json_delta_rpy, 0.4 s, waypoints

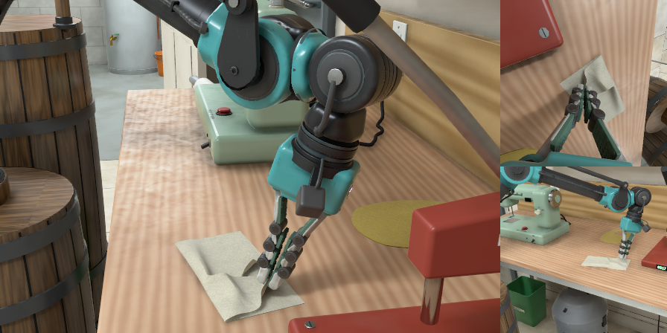R 707 471 36, -17 -27 -95, -49 -81 32, 1. Camera 1287 344 392, -92 16 -36, 17 99 0

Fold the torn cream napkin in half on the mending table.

{"arm": {"position": {"x": 12.1, "y": 18.7, "z": -1.9}, "rotation": {"roll": 0.9, "pitch": -0.9, "yaw": -1.2}, "grip": 0.30}}
